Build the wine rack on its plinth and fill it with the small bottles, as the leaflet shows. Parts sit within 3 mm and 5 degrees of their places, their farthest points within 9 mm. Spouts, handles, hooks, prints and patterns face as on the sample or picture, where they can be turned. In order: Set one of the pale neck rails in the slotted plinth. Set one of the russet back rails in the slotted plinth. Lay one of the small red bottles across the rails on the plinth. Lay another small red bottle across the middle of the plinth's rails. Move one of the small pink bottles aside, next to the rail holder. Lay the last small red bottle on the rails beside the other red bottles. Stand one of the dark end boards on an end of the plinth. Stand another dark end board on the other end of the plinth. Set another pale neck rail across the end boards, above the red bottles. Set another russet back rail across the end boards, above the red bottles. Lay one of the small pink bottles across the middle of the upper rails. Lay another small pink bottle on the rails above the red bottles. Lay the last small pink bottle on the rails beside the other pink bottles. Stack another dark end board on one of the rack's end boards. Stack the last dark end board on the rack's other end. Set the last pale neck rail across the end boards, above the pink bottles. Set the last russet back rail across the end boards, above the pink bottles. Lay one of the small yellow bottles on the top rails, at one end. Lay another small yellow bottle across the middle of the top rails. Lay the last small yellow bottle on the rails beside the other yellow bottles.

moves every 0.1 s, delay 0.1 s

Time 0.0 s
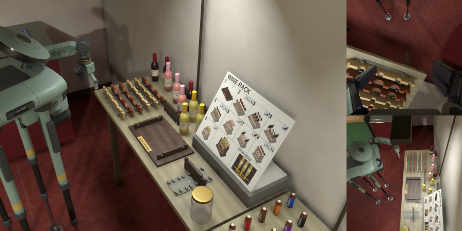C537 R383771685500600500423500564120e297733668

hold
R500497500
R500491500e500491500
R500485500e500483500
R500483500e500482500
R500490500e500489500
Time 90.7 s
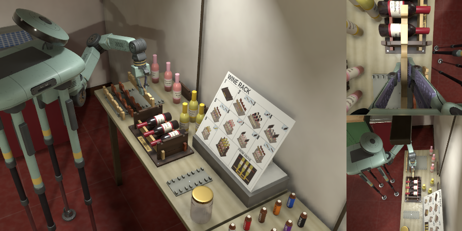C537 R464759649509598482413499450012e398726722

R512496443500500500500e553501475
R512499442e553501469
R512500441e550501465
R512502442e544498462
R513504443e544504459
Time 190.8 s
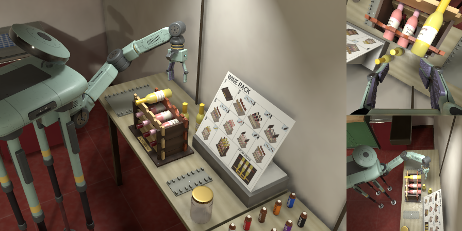C537 R511731641502596473413515547073e434719663

R534499491491477509500e529490462
R530502493492481507500e525496467
R523504494494486504500e519499475
R520506494495489504500e517501474
R520507494495489504500e519502469
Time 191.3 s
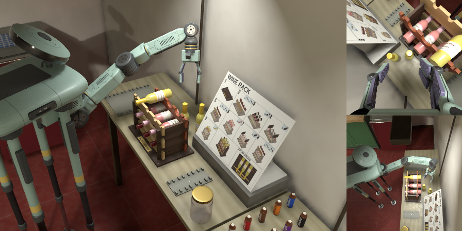C537 R526732637500592460401507516073e447717645

R523512492494487504500e521510471
R526521491494485504500e523520475
R524530491495487504500e509517499
R517533491496491503500e493508523
R509529493497495501500e487503529
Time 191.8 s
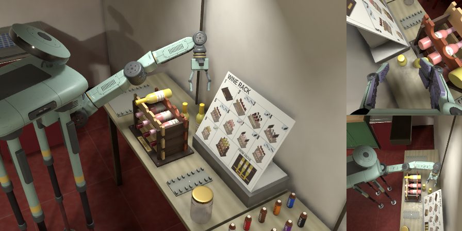C537 R538744633503587451400500493073e454723640

R504526494
R502520495499499500500
R500509498
hold
hold
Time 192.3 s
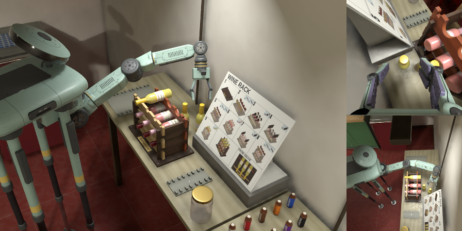C537 R539752631504586450400500491073e450724647

hold
R500509499
R501520496501500500500
R501531494
R501537492
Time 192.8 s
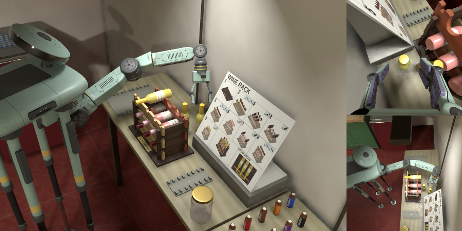C537 R539759629504587450400500491073e449725651

R501542492500499499500
R501541492500499499487
R500535493
R500528495
R500518496
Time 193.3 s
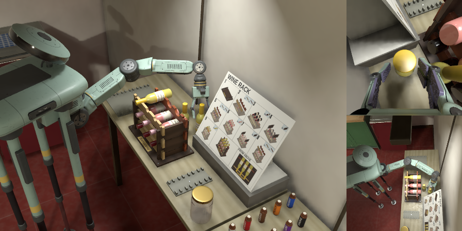C537 R540779625505587451401500490060e446731658

R500513498e501502501
R500506499
hold
R500500500
R500500500500500500478
hold
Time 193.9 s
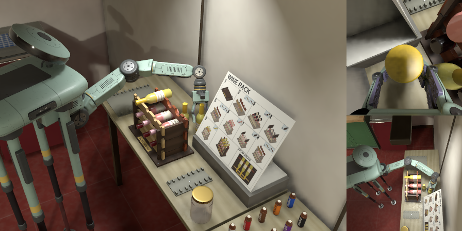C537 R540783625505587451401500490060e446732658

hold
hold
hold
hold
hold
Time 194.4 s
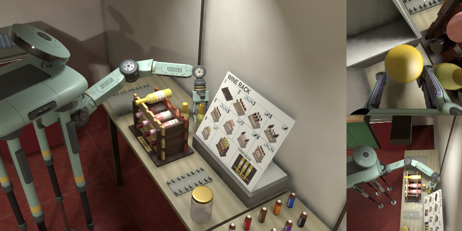C537 R540783625505587451401500490050e446732658

hold
R500499500
R500494500
R500488500
R500479500
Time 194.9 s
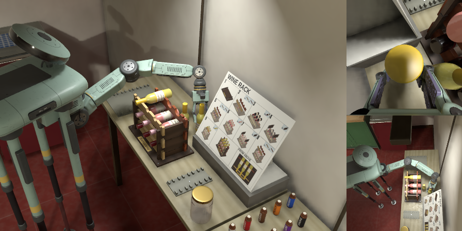C537 R540782625505587451401500490049e446731658

R500475500
R500475500
R500480500
R500488500
hold
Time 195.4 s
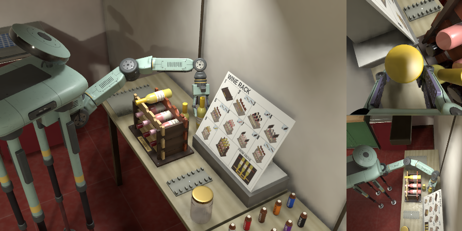C537 R540771625505587451401500490049e447728655

hold
hold
R499490500502502499500
R498480500505503497500e499493497
R496472500510506494500e497489497
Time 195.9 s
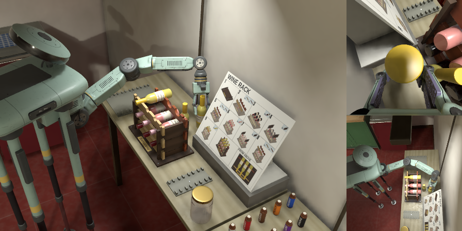C537 R540767625506588454400502492049e447726655

R494469500514508492500e495486497
R492465499518510491500e492483497
R491464498520512490500e490482497
R489467498521513489500e488483500
R485470497521513489500e485485504
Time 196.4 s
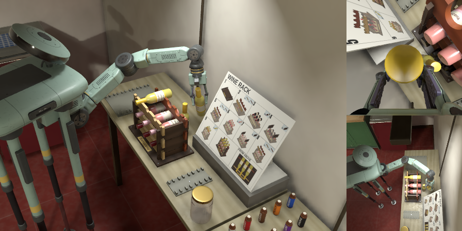C537 R535750624516598484403518516049e442718653

R481474497521513488500e482488510
R478477496521514488500e481491513
R474481496520513489500e482497516
R469484494520513489500e482501519
R465489493521514489500e483505520
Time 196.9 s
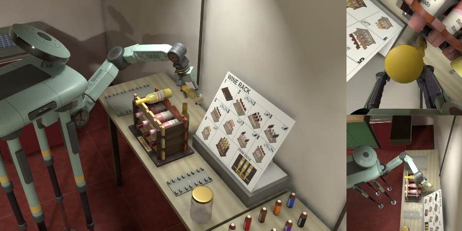C537 R523739622536592516415525547049e431714661

R461494491522514489500e484507519
R461497490521513490500e482501514
R461498489521512490500e484501512
R459499488521513490500e487503510
R461501488520513490500e486499508
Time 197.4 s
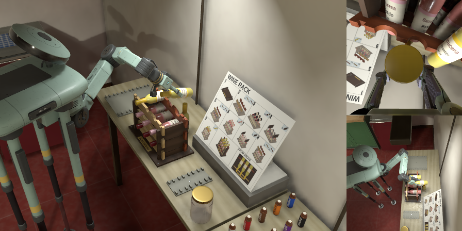C537 R502737615560570538436515575049e422716669

R464502489519511491500e484493505
R468504490517510492500
R477509494512507495500
R485514496508504497500
R493519498504502499500
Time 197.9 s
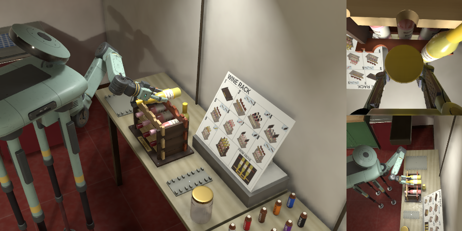C537 R487741611575551543450501586049e416714671

R498522499
R500520500
R500516500
R499512499e505504500
R499508499
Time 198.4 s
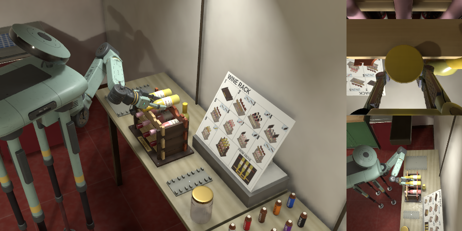C537 R487751611575550543450500587049e417715671

R500504500
hold
hold
R500500500500500500510
R500499500500500500509
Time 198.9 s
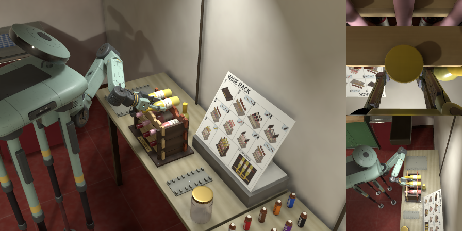C537 R487752611575550543451500587050e418716671

R497492499
R495484498
R492476496
R492471495500499500513
R493473496499498499500e499492495
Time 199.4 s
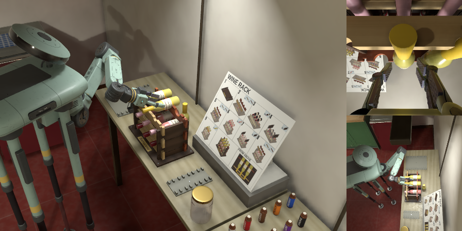C537 R484742609575550543450500587061e416712670

R496479498498497498500e501495496
R502486503495493496500
R507490506492489494500
R510492508488484493500
R511493509485482493500
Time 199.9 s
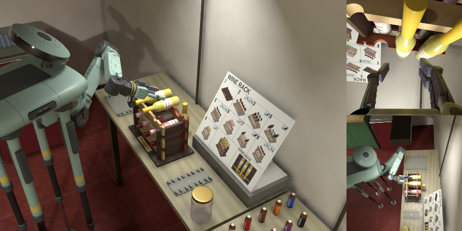C537 R485735611572550549437514577073e417709667

R513495510483481493500
R513496511484481494500
R513496511483480496500e511502494
R514497510482480497500
R514498510482481497500
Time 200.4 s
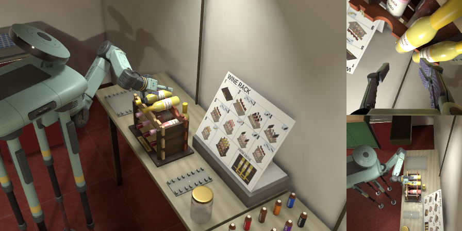C537 R493732617556562556417543536073e422710664

R513498510482481498500
R513498510481481499500
R513499509481482500500
R512499509481482501500
R511499508481481501500
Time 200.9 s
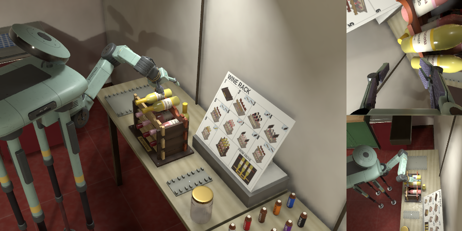C537 R499731622539578548413548493073e427712663

R511500507482480501500
R510501506483480500500
R509502504485479499500e504500497
R506502503487478498500e502497496
R505502501488476498500e503497495
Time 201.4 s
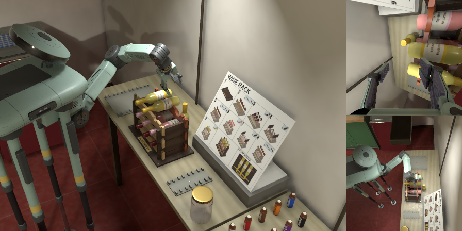C537 R504732625524591535425540447073e430713661

R504503500488476499500e504499496
R504504500488476500500e504500496
R504504501488477500500
R504503501488477501500
R505503501488476502500
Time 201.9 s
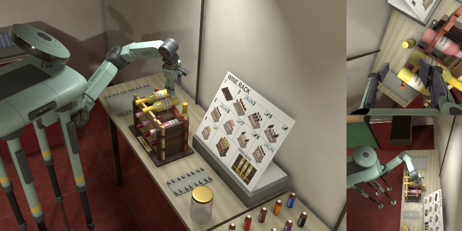C537 R506734625511597521458524412073e433714659

R505504501488477502500
R506505502487477503500
R506506502488477505500
R507506502488476506500e506504498
R507507503489477506500e505503498
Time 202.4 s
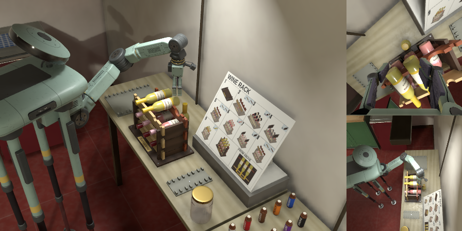C537 R509736626499600500500500400073e436716658

R508507504490477507500e505503497
R508508504490477509500e507503495
R509508504491476510500e508503494
R508508505492477510500e507503494
R509509505493476510500e508503493
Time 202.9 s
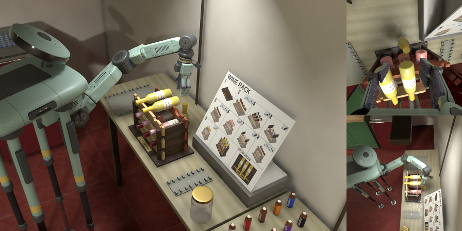C537 R514741628487597479543487411073e440718656

R509509504494477510500e508504493
R509510504494476511500e509504493
R509511505495476511500e509504494
R509512505496477511500e509505495
R509512504496479511500e509507495
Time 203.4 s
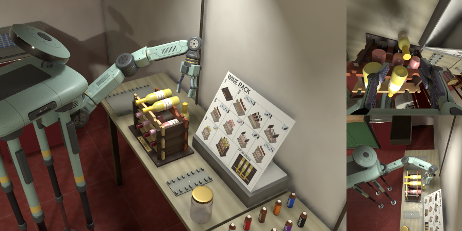C537 R519746631481591462579491440073e445721652

R508512503497482510500
R505512502498487507500
R503512501499491505500
R501507501
R500502500500499501500
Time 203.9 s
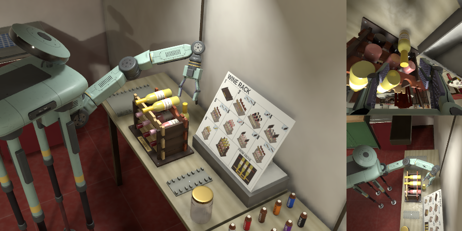C537 R521752632479587454591500459073e447724652

R500500500
hold
R500502500
R499509498
R498519496
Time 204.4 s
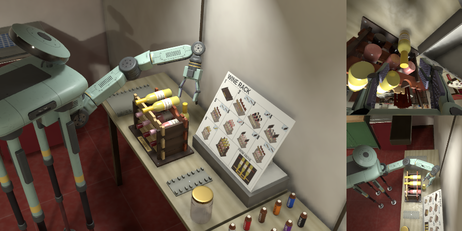C537 R521753632479587454591500459073e447725653

R497530494
R497538493
R497541492500500499500
R497541492500500499487
R497536493
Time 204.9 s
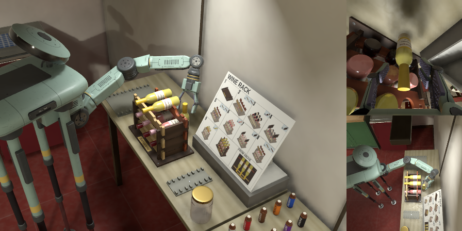C537 R519773628480587455591500459071e442731662

R497528495
R498518497
R499512498
R500507499
hold
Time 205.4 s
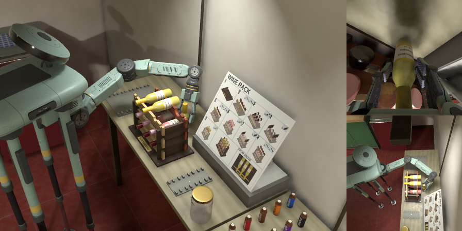C537 R519783626480587454591499459060e441735665

hold
R500499500500500500478
hold
hold
hold
hold
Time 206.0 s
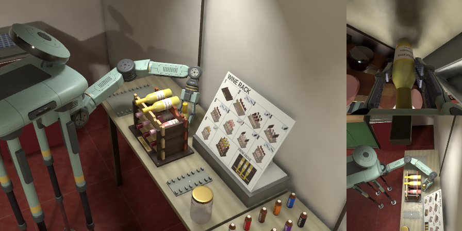C537 R519783626480587454591499459050e441735665

hold
hold
hold
R500499500
R500494500
